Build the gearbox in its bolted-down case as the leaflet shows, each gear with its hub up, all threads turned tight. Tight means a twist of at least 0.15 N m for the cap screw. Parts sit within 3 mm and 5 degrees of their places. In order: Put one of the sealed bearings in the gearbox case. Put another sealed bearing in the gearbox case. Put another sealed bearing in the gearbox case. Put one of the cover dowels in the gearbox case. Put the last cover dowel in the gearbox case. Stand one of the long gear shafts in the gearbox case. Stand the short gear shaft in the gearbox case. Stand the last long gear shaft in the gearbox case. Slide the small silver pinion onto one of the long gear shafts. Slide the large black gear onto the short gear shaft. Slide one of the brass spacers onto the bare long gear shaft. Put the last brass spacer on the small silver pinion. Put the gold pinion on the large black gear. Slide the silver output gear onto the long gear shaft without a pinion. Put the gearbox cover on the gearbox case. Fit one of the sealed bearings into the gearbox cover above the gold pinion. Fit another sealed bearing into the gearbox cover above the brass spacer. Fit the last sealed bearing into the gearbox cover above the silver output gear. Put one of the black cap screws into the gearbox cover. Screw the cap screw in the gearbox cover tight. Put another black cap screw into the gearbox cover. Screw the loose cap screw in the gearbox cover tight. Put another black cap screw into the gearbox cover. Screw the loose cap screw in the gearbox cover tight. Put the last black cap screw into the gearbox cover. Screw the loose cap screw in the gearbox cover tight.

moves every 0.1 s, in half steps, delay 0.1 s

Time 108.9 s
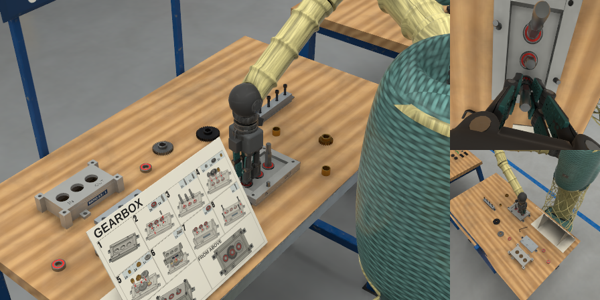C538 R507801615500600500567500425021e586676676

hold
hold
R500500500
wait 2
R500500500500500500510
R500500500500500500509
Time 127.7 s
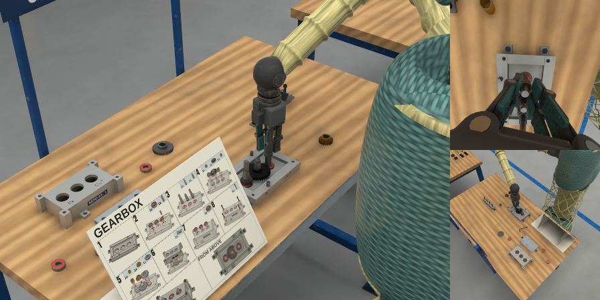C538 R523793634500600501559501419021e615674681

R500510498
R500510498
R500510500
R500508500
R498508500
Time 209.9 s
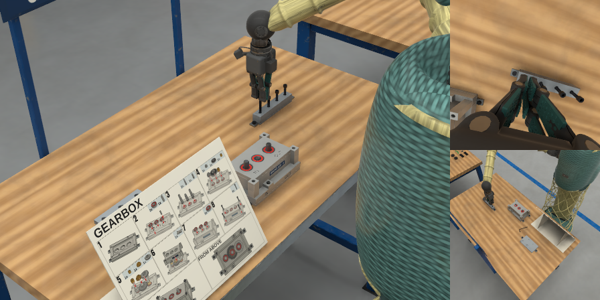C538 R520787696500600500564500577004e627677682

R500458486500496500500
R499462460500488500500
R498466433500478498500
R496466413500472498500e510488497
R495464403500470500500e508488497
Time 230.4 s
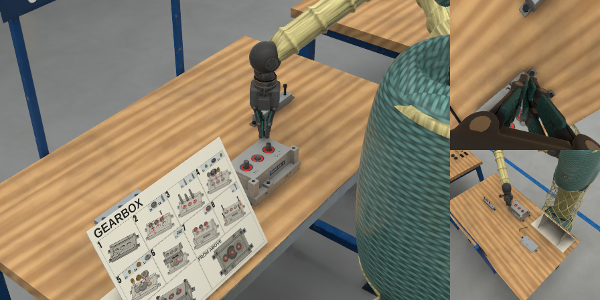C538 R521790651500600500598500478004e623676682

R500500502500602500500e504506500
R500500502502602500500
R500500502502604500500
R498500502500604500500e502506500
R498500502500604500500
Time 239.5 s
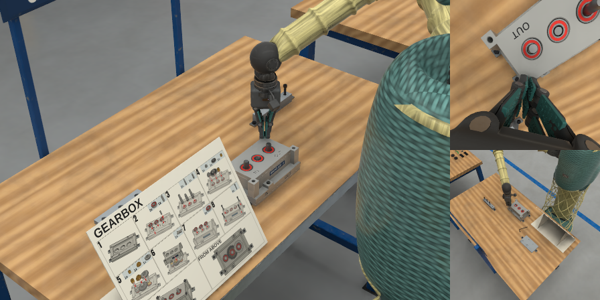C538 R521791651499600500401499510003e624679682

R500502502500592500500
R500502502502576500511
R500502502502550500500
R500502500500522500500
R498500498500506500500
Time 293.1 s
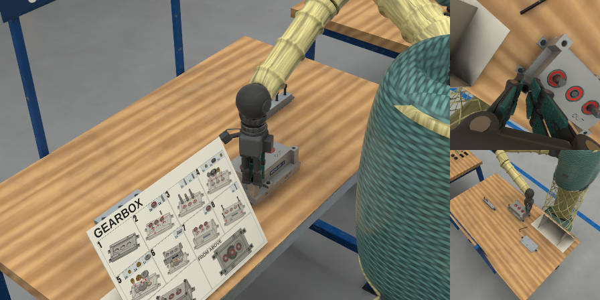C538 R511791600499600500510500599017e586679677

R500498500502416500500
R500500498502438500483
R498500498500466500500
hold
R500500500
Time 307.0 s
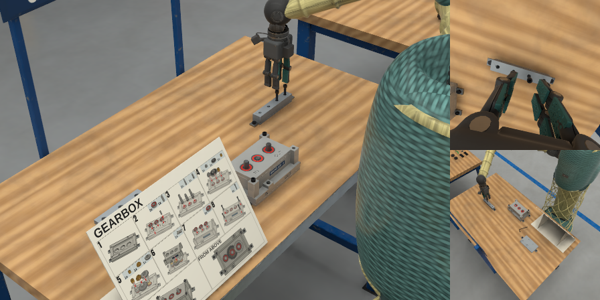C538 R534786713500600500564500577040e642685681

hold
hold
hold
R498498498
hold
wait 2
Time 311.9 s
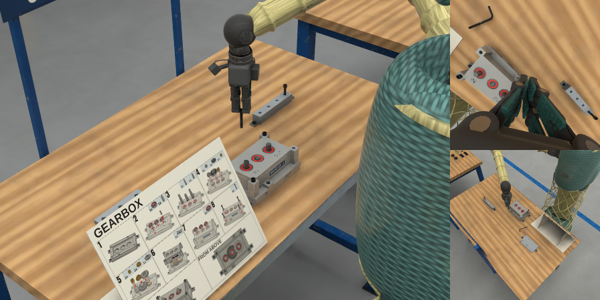C538 R502769643500600501514499599004e607672680

R455516402498478502500
R460520411500480502500
R465520421500482500500
R473518439498486500500e443510487
R481514458498490500500
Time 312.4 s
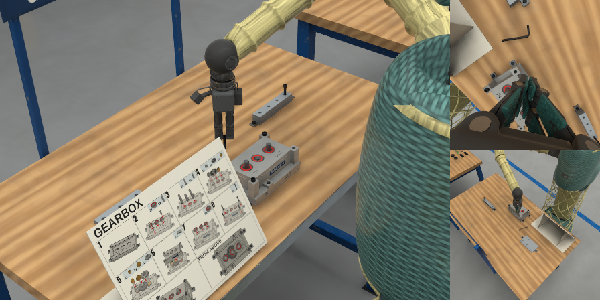C538 R492773621500600501496499600004e588671676

R490508481500494502500
hold
hold
R500498498
hold
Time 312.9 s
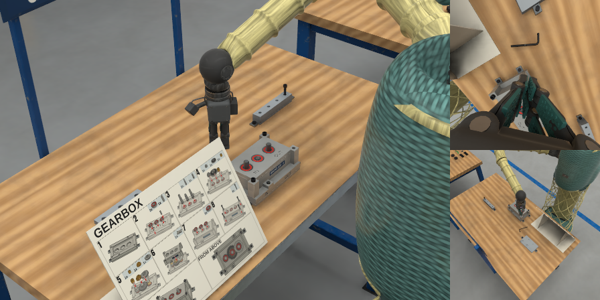C538 R490775616499600501491499600004e583672675

hold
hold
hold
R502500500
hold
R500500500
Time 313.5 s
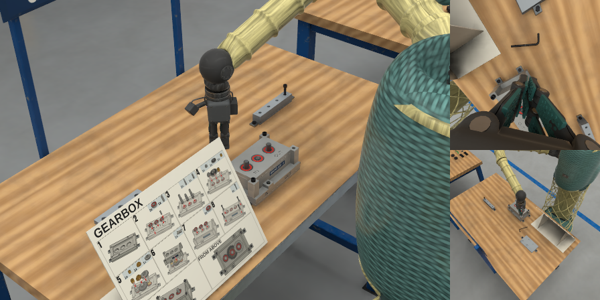C538 R490775616499600501491499600004e584672675

hold
R500500500
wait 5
R502500498
R506502499
R508504501
R508506501
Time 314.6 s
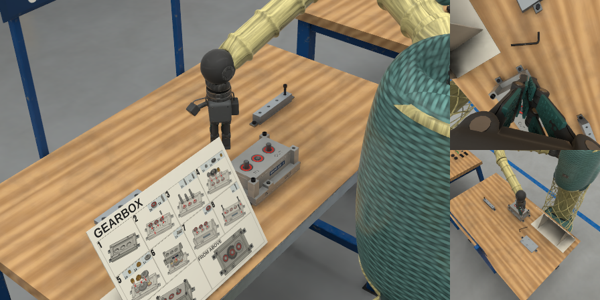C538 R491776616499600501491499600004e584672675

R506506499
R504506498
R502508498
R500508498
R500508498
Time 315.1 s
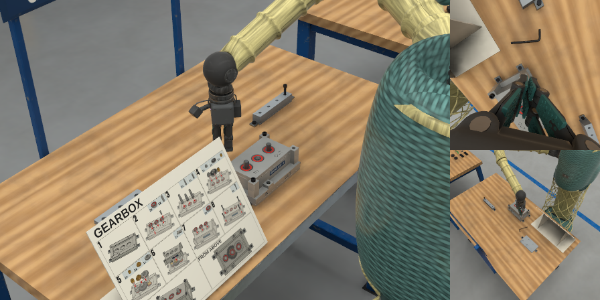C538 R492778616499600501491499600004e585673676

R500508500
R500510500
R500510500
R500510500
R500510498
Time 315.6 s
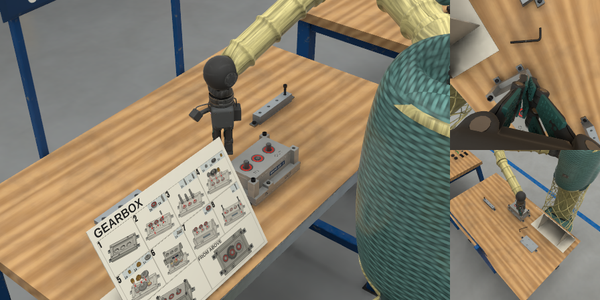C538 R492781616499600501491499600004e584674676

R500510498
R500510500
R500510500
R500510498
R500510498
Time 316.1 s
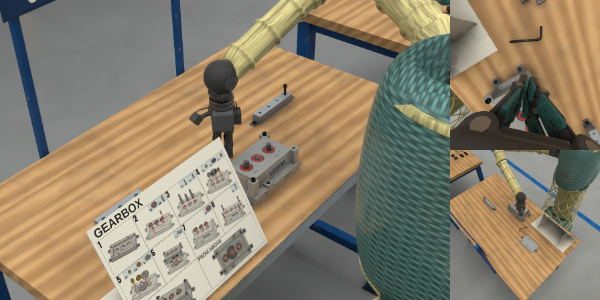C538 R492784616499600501491499600004e583676676

R500510500
R498510500
R498510500
R500510498
R500508498
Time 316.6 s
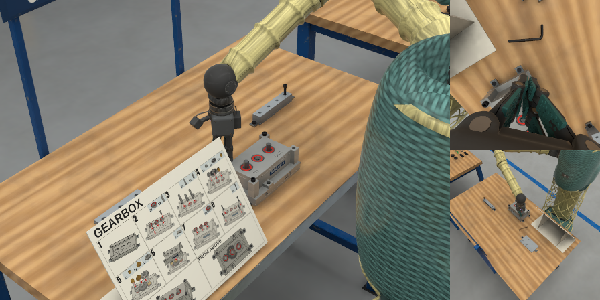C538 R492787616499600501491499600004e582677675

R500508498
R500510500
R500510500
R500510498
R500508498
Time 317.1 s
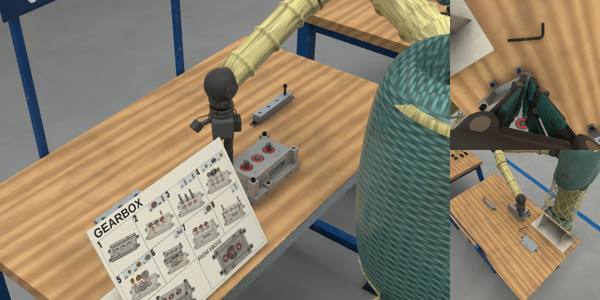C538 R492789616499600501491499600004e581678675

hold
hold
hold
R498504500500526500500e502512502
R498504500500556500500
R498504500500580500500
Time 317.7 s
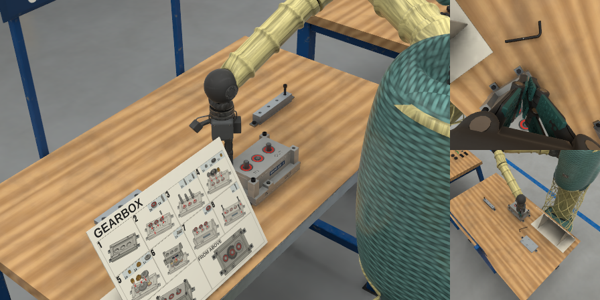C538 R492790616500600501505499600004e581679676

R498504500500594500500
R498504500500600500500
R498504500500602500500e504510502
R498504500500602500500
R498504500500602500500
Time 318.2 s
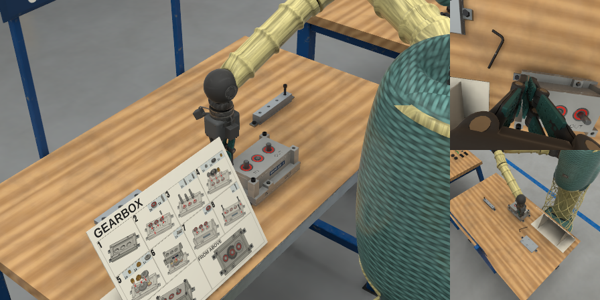C538 R492790616500600501580500560004e582680676

R498504500500602500500e502508502
R498504500500602500500
R498504500500602502500
R498504500500602502500e506508503
R498504500500602500500
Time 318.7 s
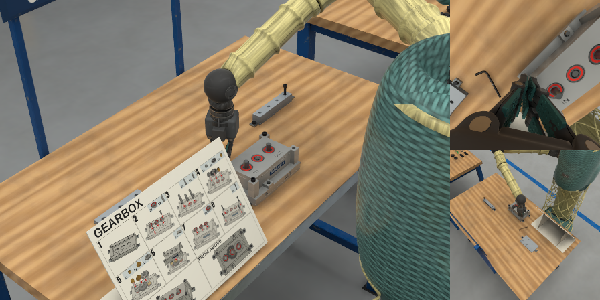C538 R492790616500600501595501470003e582681676

R498504500500602500500e504510502
R498504500500602500500
R498504500500602500500
R498504500502602500500e502508502
R498504500502602500500
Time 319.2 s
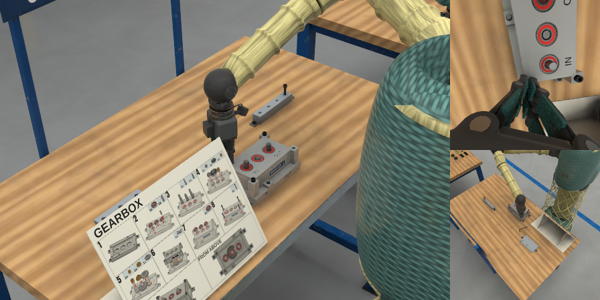C538 R492790616500600500532500405003e583683676

R498504500500602500500
R498504500500602500500e504510502
R498504500500602500500
R498504500500602500500
R498504500500602500500e504508502
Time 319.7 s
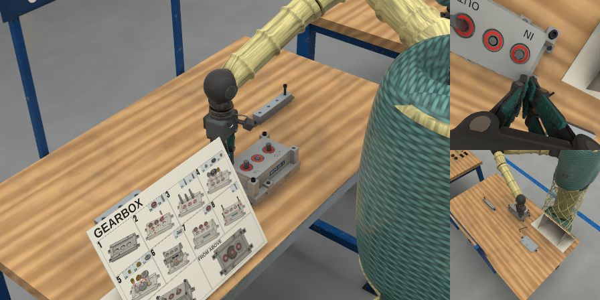C538 R492790616500600500434500425003e583685677

R498504500500602500500
R498504500500602500500
R498504500502602500500e504512502
R498504500502602500500
R498504500500590500500
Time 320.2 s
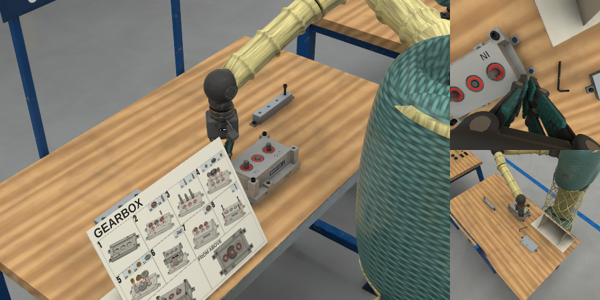C538 R492790616500600501400500500003e584686677

R498504500500574500511
R498504500500548500500
R500504500500522500500
hold
hold
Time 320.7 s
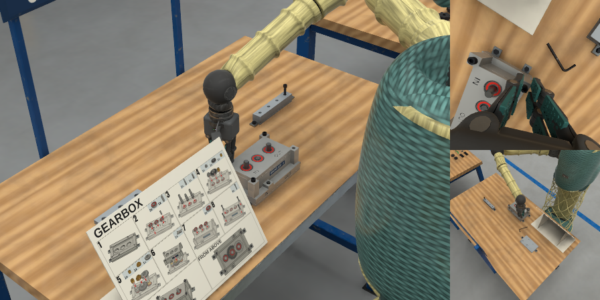C538 R492791616500600500411500545017e584687677

hold
hold
R498498500500474500500
R500496500500446500500e500500500
R500496498500424500500
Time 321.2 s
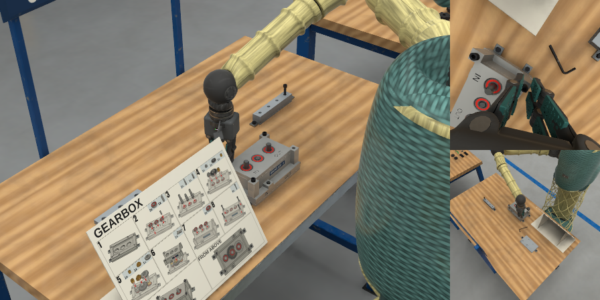C538 R492790616500600500406500533017e584687677

R500498498500408500500
R500500498500400500500
R498500498500400500500e498496500
R500500498500400500500
R500500500500400500500
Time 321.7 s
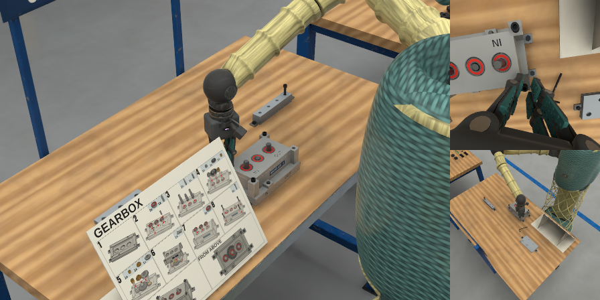C538 R492790616500600501419501441017e583685677

R500498500500398500500e502496500
R500500500500400500500
R500500498500400500500
R500498498500400500500
R500500498500400500500e500498500
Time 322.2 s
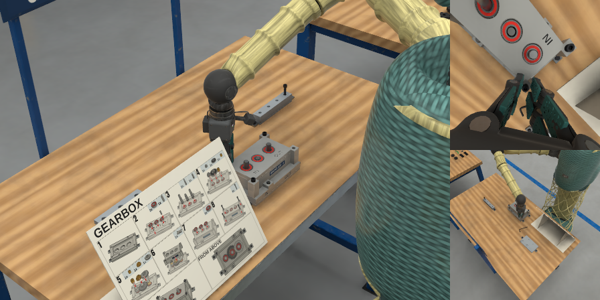C538 R492790616500600501491501400017e583684677

R500500500500400500500
R500500500500400500500
R498498500500400500500
R500500498500400500500e500498500
R500500498500398498500
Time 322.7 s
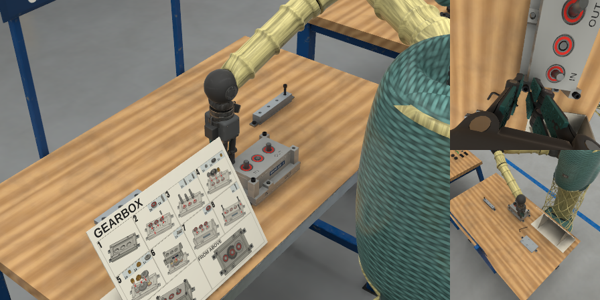C538 R492790616499600501575501434017e582682676

R500500500500400498500
R498498500500400500500e500498500
R500498500500400500500
R502500498500400500500
R500500498500400500500e496498498
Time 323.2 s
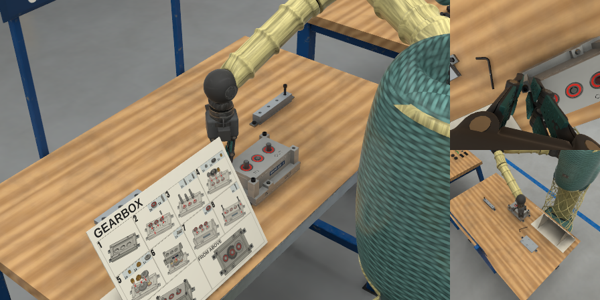C538 R492790616500600501598500522017e582681676

R500500500500398500500
R500500500500398500500
R500498500500400500500e496496498
R498498498500400500500
R498500498500400500500
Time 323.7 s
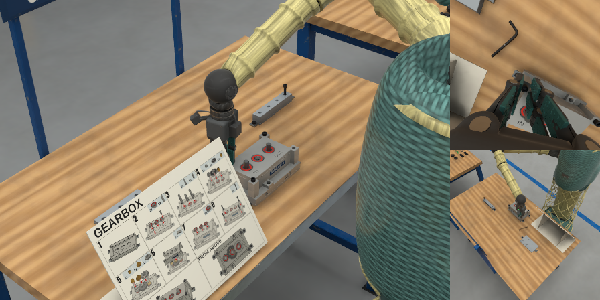C538 R492790616499600500530500595017e582680676

R500500500500410500500e496500498
R500500500500426500483
R500500498500452500500
R500498498500480500500
hold
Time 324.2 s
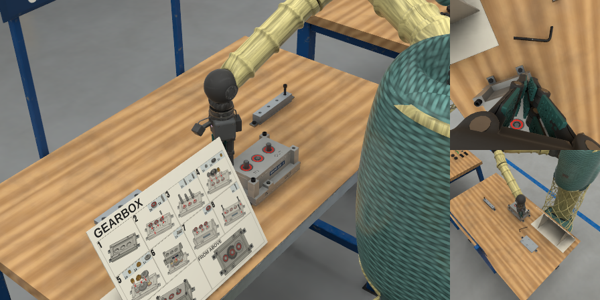C538 R492790616500600500475500597005e581679675

hold
hold
R498500500500526500500
R498500500502554500500e498506500
R498500500502576500500
R498500500500592500500
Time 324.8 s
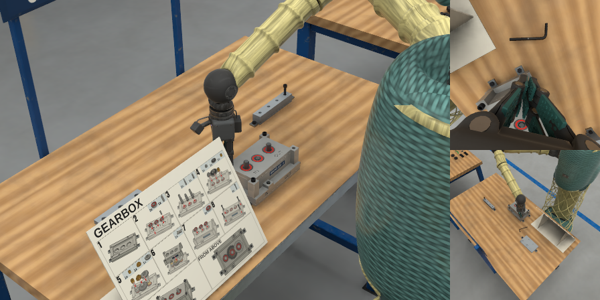C538 R492790616500600501500499600004e581679676

R498500500500600500500
R498500500500602500500e504508502
R498500500500602500500
R498500500500602500500
R498500500500602500500e504506502
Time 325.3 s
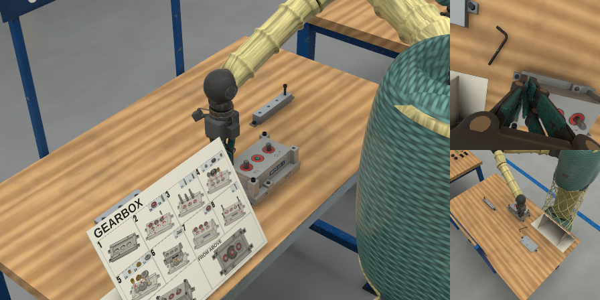C538 R492790616500600501574500567004e582680676

R498500500500602500500
R498500500502602500500
R498500500502602500500e504508502
R498500500500602502500
R498500500500602502500
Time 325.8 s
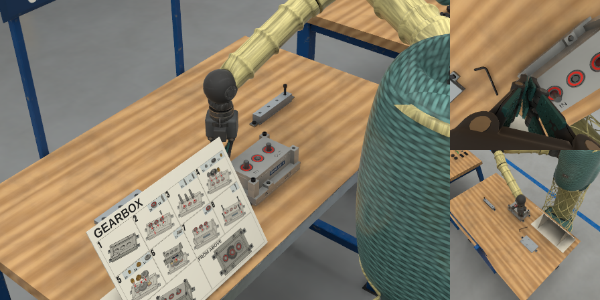C538 R492790616500600501596500471003e582682676

R498500500500602500500
R498500500500602500500e504508502
R498500500502602500500
R498500500502602500500
R498500500500602500500e504510502
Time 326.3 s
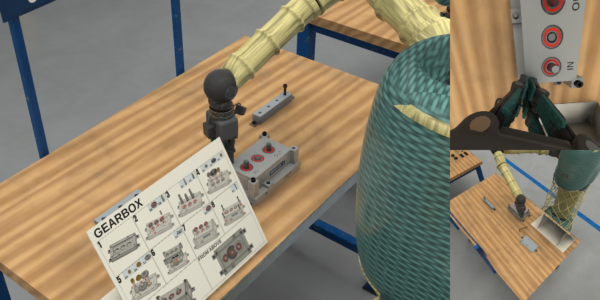C538 R492790616500600500541500409003e583683676

R498500500500602500500
R498500500500602500500
R498500500502602500500
R498500500502602500500e504510502
R498500500500602500500
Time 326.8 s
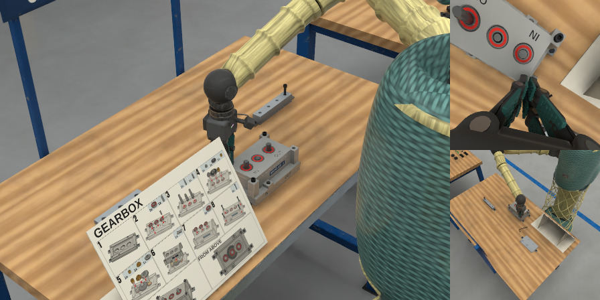C538 R492790616500600501450500413003e583684677

R498500500500602502500
R498500500500602500500
R498500500500600500500e506510503
R498500500502600500500
R498500500502592500500
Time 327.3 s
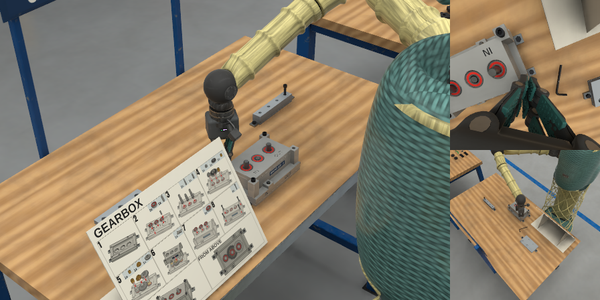C538 R492790616500600500400500499003e584687677

R498500500500576500511
R498500500500548500500
R500502500502520500500
hold
R500498498500500500500
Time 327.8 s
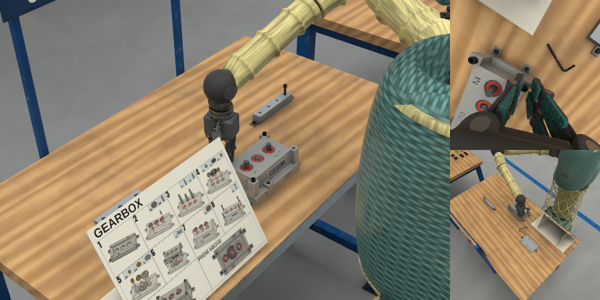C538 R492791616500600501411499545017e584687677

R500498498
hold
hold
R500500500500496500500
R500500500500474500500e500502500
R500500498500450500500
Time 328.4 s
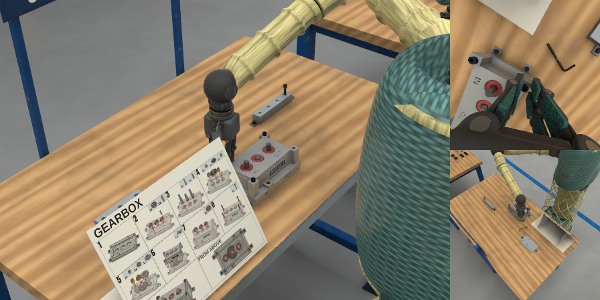C538 R492790616500600500409500542017e584687677

R500500498500426500500
R500500498500408500500e500498500
R498498498500400500500
R500498500500400500500
R500498500500400500500e500494500
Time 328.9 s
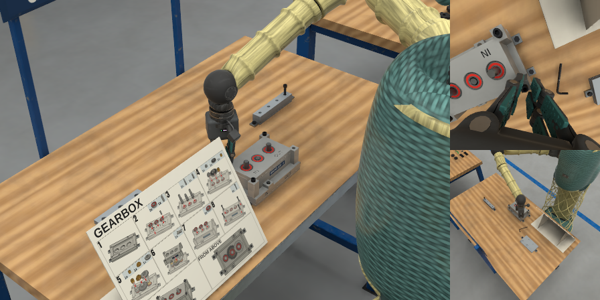C538 R492791616500600501403500475017e584686677

R500500498500400500500
R500500498500400500500
R498500500500398500500
R500500500500398500500e502498500
R500498500500400500500
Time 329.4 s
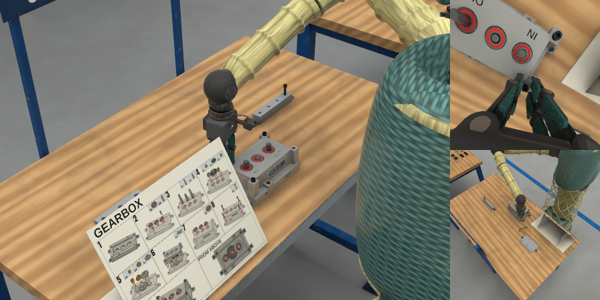C538 R492791616500600501473501404017e583684677

R500498500500400500500
R500498498500400500500
R500500498500400500500e500498500
R500500498500400500500
R500500500500400500500
